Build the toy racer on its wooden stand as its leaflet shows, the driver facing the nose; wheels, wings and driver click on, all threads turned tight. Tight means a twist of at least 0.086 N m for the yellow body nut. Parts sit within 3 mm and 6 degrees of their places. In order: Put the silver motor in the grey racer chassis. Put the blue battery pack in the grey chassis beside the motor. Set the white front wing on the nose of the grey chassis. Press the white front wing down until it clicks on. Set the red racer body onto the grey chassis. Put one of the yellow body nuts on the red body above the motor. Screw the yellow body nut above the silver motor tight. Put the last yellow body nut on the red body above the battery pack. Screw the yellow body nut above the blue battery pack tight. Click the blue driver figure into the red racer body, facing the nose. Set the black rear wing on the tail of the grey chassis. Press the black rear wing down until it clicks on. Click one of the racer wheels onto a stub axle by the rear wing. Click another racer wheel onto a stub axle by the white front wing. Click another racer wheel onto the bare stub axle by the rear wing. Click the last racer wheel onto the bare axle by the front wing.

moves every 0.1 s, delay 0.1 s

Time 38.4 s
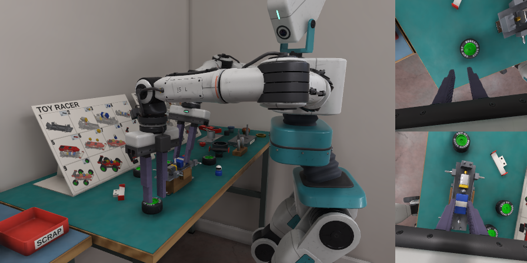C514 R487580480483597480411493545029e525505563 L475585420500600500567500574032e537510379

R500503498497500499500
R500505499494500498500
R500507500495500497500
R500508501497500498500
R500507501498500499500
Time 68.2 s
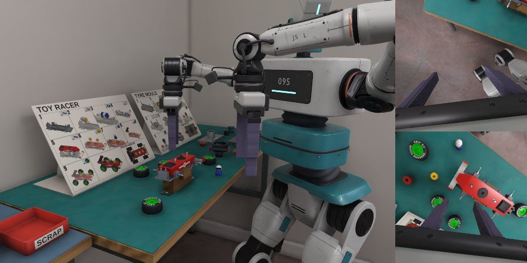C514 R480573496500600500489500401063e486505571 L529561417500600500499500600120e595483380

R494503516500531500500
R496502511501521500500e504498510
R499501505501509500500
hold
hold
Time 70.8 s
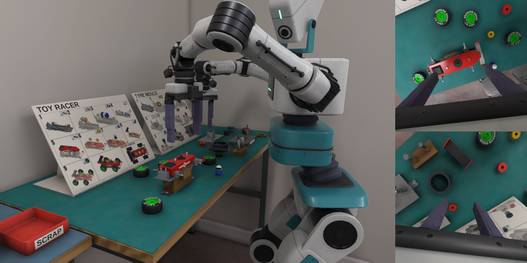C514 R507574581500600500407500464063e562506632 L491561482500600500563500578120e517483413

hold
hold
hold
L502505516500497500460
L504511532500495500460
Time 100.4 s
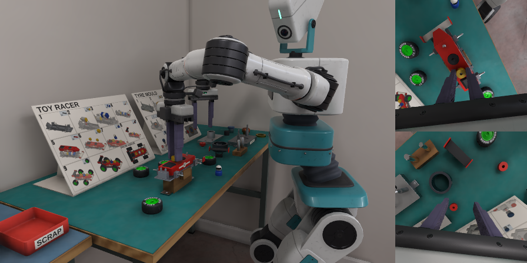C514 R507574581500600500406500465063e562506632 L484576473500600500557500418024e515501405

L501500500500549500500
L501500500500549500500e500503499
L501500500500549500500
L501500499500549499500
L500501499500548499500e499501501
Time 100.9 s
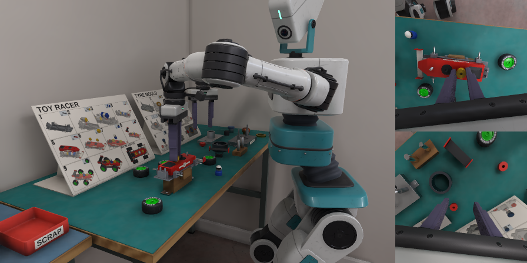C514 R507574581500600500406500465063e562506632 L484576473500600500468500405024e514503404

L499501499500536500500
L500500500500520501500
L500500500500509500500
hold
hold
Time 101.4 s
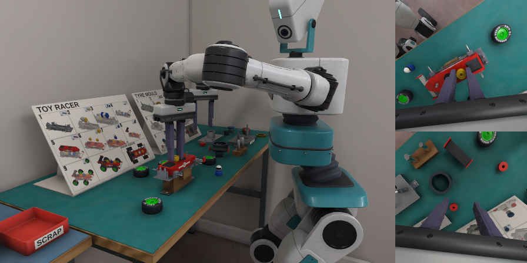C514 R507574581500600500406500465063e562506632 L484576472500600500424500435024e514504404

L500500500500500500510
L500500500500500500509
hold
hold
hold
hold
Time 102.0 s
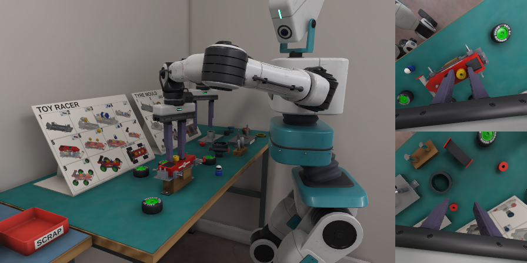C514 R507574581500600500406500465063e562506632 L484576473501600500423501436033e514504404

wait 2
R499493512500502500479 L500485500500500500509
R499487526500503501500 L503472499500497500500
R499489539499505501500 L514479498500484501500
R499494548499507501500 L526494495500471500500
R498497552500507501500 L531503493500465500500e511496487
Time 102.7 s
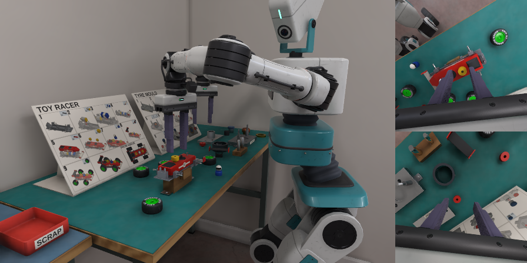C514 R506570592499600499405499469060e568506635 L486568472500600500431500428042e516501403

R498497553500507501500 L532507493500464500500e511496487
R498496553500507501500 L532509494500464499500e510498488
R498496552501507501500 L531509493500463499500
R498496552501507501500 L528509493500463499500
R498496553500507501500 L523508493500464499500
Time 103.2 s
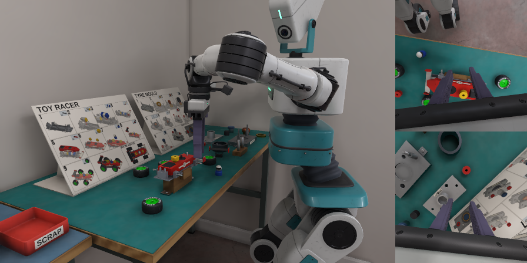C514 R505568621497600498402497482042e580510639 L504572468500600500492500400042e522500395

R498496553500508501500 L519509492500464499500
R498496552500510502500e502497500 L516509492500464499500e508500492
R499497551499515503500 L511509491500463499500e508500493
R499498549498521504500 L507509491500463500500e507503493
R498504540497528504500 L502509491500464500500e507504492
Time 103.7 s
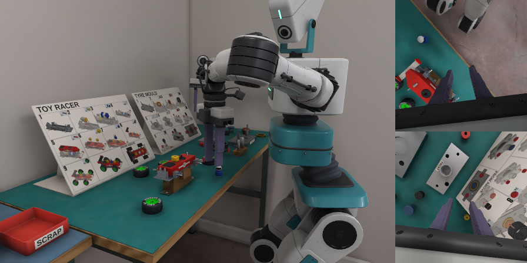C514 R504566650494600497400494502042e582510639 L514577464500600500558500418042e526501390

R496510530495534504500 L498509490500464499500
R495516524494536504500 L494509490500464500500
R493519522493536504500 L492509490499464500500
R492522521492536504500 L491508489499464500500
R490523520492535504500 L492508489500465500500e506503495
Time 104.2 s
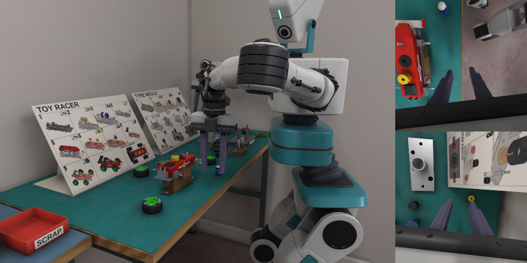C514 R502572667484598493421491561042e581512639 L512582459500600500597500474042e530504386

R488522519492535504500 L492508491500469500500
R486522516492533504500 L493506493500474500500
R483521505495523503500 L496504496500485500500
R482517494498511501500
R488509493
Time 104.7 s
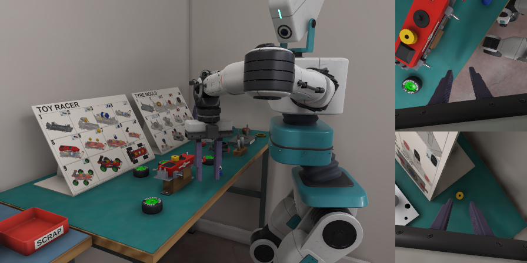C514 R495584675473596492470500595042e576516638 L509585454500600500597500526042e532506384

hold
hold
R501500500
hold
R500501500
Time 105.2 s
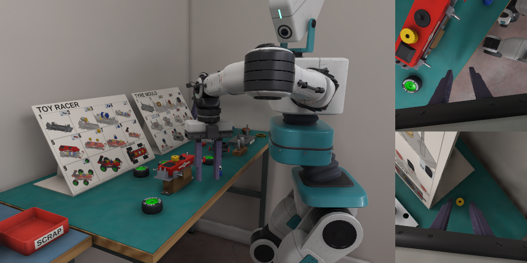C514 R492587673472596492473500596042e574517638 L509585454500600500597500526042e532506384

R499509498
R498518497500501501500
R499520498
R500518500500500500500
R499515500
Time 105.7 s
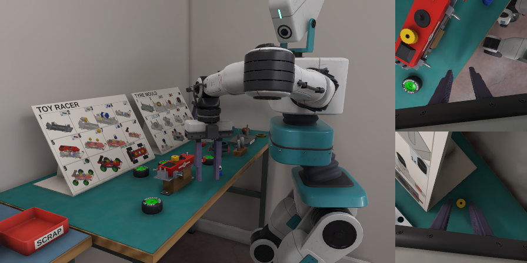C514 R492594673472596492474500596042e574519638 L509585454500600500597500525042e532506384

R500511499
R500505500
hold
R500500500
hold
R500500500500500500480
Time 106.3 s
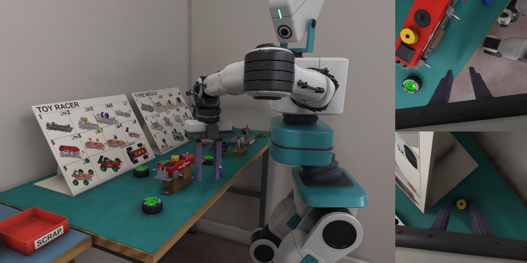C514 R492598673472596492473500596042e573521638 L509585454500600500597500526042e532506384

R500500500
hold
hold
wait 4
R505487499
R512475497500499500497
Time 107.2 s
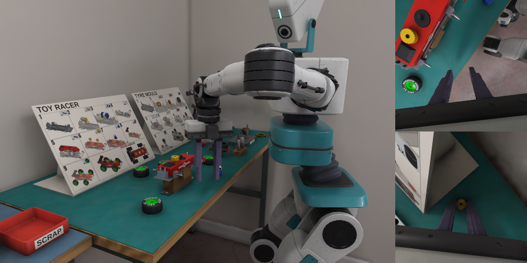C514 R492598672472596492473500596024e573521638 L509585454500600500597500526042e532506384

R528481489501496500500
R543494481501491498500
R544499474502481497500
R535497469503470496500
R522490469503465495500
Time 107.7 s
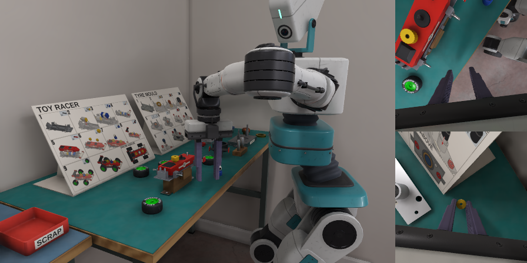C514 R508591665475596491458497591024e594519642 L509585454500600500597500525042e532506384

R511483469502464495500
R501482461501466496500 L500500500
R495486453500470497500
R492492449500475497500e485493499 Le500500501
R490496448499479498500
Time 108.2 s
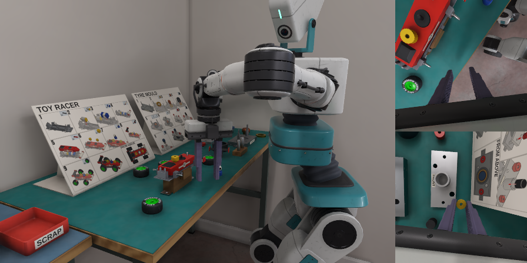C514 R513583645490598485413498548024e594518642 L509585454500600500597500526042e532506384

R489497448499483499500
R490499448499485499500
R489497448498487499500
R489495448498488499500
R490495448498489500500
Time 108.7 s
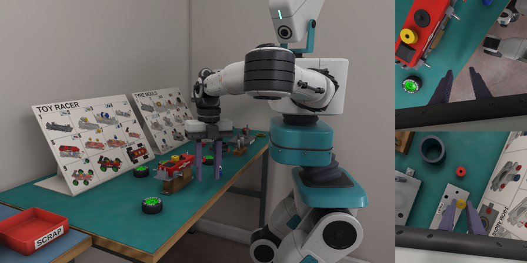C514 R508581616498598482402501517024e583515640 L509585454500600500597500525042e532506384

R491495448498490500500e475494493
R492494449498491500500e473492491
R492493449498492500500e472491489
R493493448498492500500
R494493448498492500500
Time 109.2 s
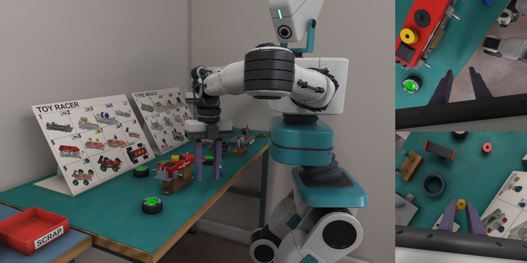C514 R503578587502598479400502498024e568511635 L509586454500600500597500526042e532506384

R494493449498491500500
R494493449498491500500
R494493448498492500500
R494494448498492500500e468494474
R494494449498491500500e469492471
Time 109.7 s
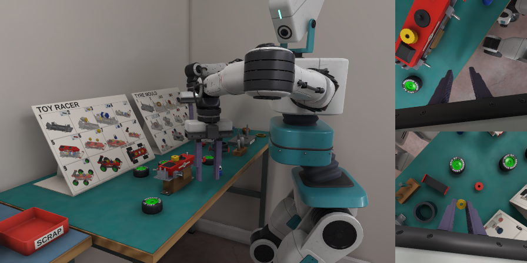C514 R500574558506597477402502482024e550509625 L509585454500600500597500526042e532506384

R493493449498491500500
R493493449498492501500
R494493449498492501500
R495493449499491500500
R494494448499491500500
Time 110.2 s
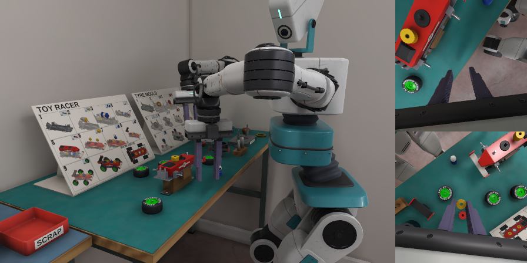C514 R497571529510597476406501466024e534506606 L509585454500600500597500526042e532506384

R494494448498492500500
R494493449498492500500
R494493449498492501500e487496454
R494496451498492501500
R495507465498494501500
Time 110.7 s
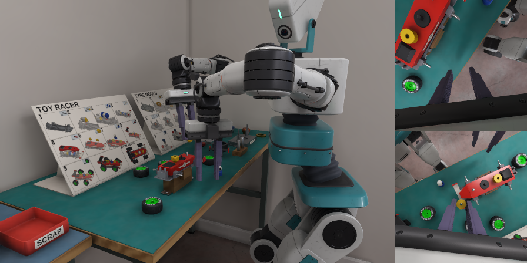C514 R494567500515596476413501451024e523505580 L509585454500600500597500526042e532506384

R497517480499497500500
R498514492
hold
hold
hold
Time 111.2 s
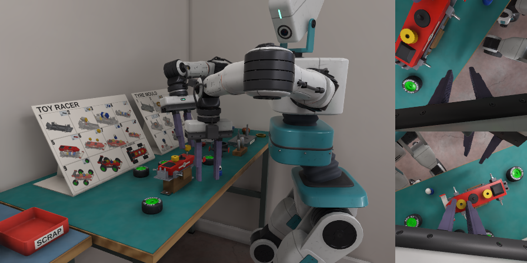C514 R492572490517596476416501445024e521508570 L509585454500600500597500525042e532506384

hold
R500501500500501501500
R500502500500502501500
R500503500
R500504500
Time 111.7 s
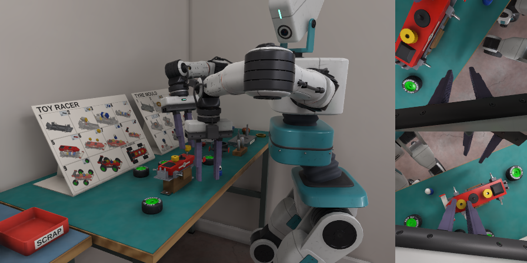C514 R492572490515596476415500447024e521508570 L509585454500600500597500526042e532506384

R500505500
R500505500
R500505500
R500505500
hold
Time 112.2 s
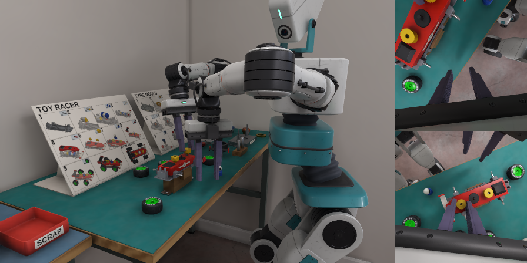C514 R492575490515596475415500447024e521509571 L509585454500600500597500526042e532506384

R500501500
hold
hold
R500501500500500500510
hold
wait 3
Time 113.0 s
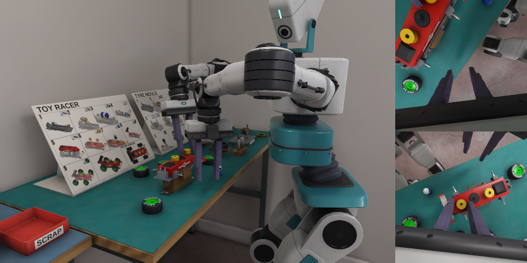C514 R492575490515596476415500447034e521510571 L509585454500600500597500526042e532506384

hold
R500500500502500501500 L499500497
R500499500507500504500 L496500490
R500499500510500506500 L494500484
R500499499511500507500 L493500479
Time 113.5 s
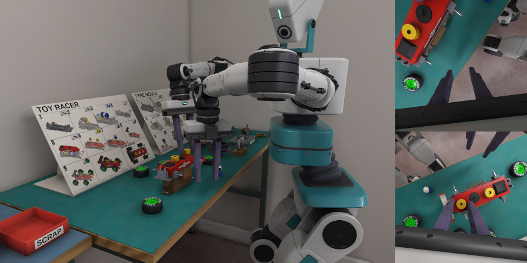C514 R492575490511598482415500447034e521508569 L508585451500600500597500525042e534507382

R500499500511501507500 L492500479
R500499500511500507500 L493500482
R500500500508489506500 L496500488
R500500500504469503500 L498500495
R500499501501456500500
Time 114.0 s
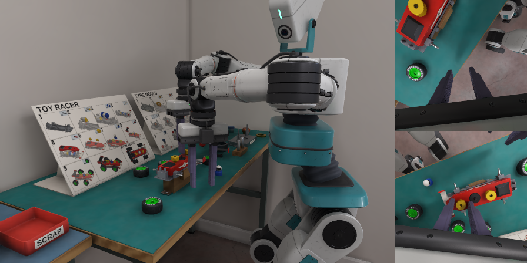C514 R492575490500600500423500436034e522502559 L504585442500600500597500525042e541510377

R500500500500452499500
R500501500500452500500
R500500500500451500500
R500500500500451500500
R500500500500452500500
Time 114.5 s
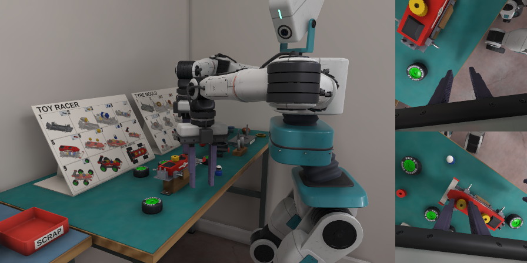C514 R492575490500600500504500400034e522505559 L504585442500600500597500526042e541510377

R500500500500452500500
R500500500501451500500
R500500500501462500500
R500500499500482500500
hold
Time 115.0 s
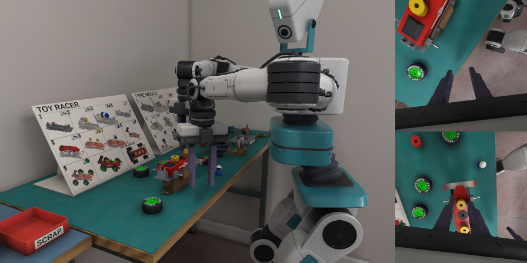C514 R492575490500600500574500433034e521507559 L504585442500600500597500526042e541510377

hold
R500500501500501500488
hold
R500500500
hold
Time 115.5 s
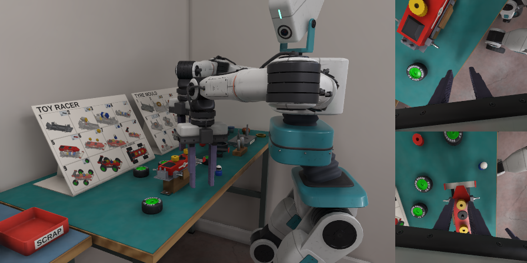C514 R492575490500600500575500434034e521507559 L504585442500600500597500525042e541510377

hold
hold
R500500500500503500500
R500501500500522500500e501495499
R500501500500542500500
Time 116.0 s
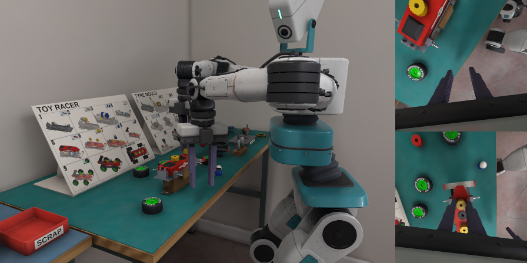C514 R492575490500600500570500429024e521507559 L504585442500600500597500526042e541510377

R500502500500551500500
R500502500500553500500
R500502500500553500500
R500502500500552500500
R500502500500552500500
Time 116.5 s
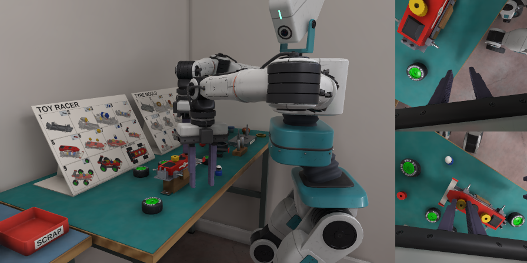C514 R492575490500600500481500402024e522504559 L504585442500600500597500526042e541511377

R500502500500553500500
R500502500500553500500
R500502500500552501500e502492500
R500502500500552501500
R500502500499553500500
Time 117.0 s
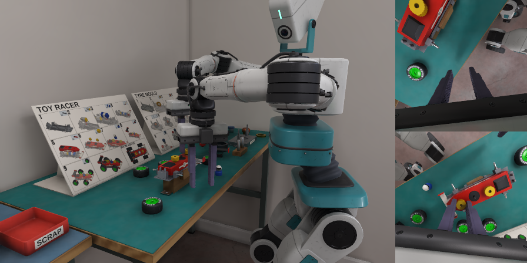C514 R492575490500600500407500463024e522501558 L504585442500600500597500526042e541510377

R500502500499553500500
R500502500500552500500
R500502500500552500500e503490497
R500502500500553500500 L500500500
R500502500500553500500
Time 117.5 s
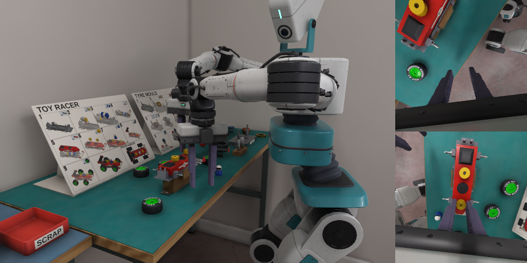C514 R492575490500600500419500559024e524497557 L504585442500600500597500526042e541510377

R500502500500552500500
R500502500500552500500
R500502500500553500500
R500502500500553500500
R500502500500552500500
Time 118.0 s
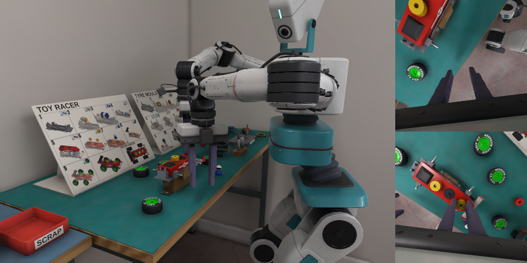C514 R492575490500600500507500600024e525493555 L504585443500600500597500525042e541510377

R500502500500552500500e506488494
R500502500500553500500
R500502500500553501500
R500502500500552500500
R500502500500552500500
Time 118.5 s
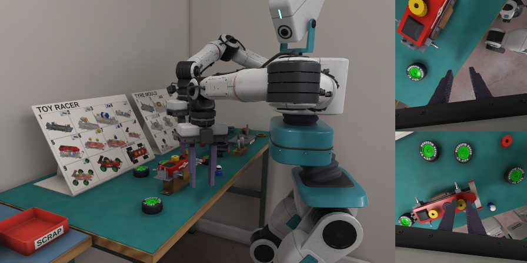C514 R492575490500600500588500548024e528486552 L504585442500600500597500525042e541510377

R500502500500549500500e502497496
R500502500500530500500
R500502500500510500500
hold
hold
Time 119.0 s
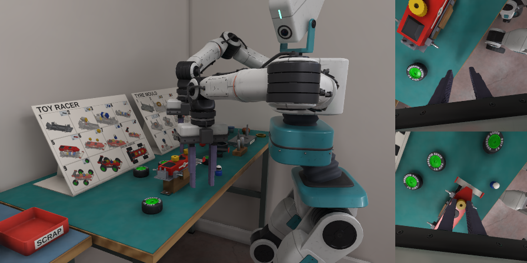C514 R492575490500600500600500492024e530484551 L504585442500600500597500525042e541510377

R500500500500500500500
hold
hold
hold
R500500500500500500507
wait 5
R500500500500498500500
